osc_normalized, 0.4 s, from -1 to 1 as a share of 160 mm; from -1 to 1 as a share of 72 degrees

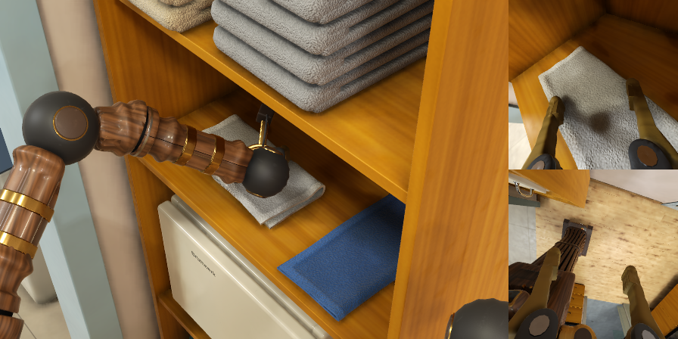R 389 -195 1400, 0 0 -100, 0 -100 0, 100. L 618 414 1266, 42 69 -59, 85 -52 0, 100. Camera 27 -363 2137, 45 58 -68, 77 -63 -4

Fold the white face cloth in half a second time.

[0.000, 0.000, 0.000, 0.000, 0.000, 0.000, -1.00, -0.053, -0.061, 0.146, -0.014, 0.034, -0.226, -0.74]
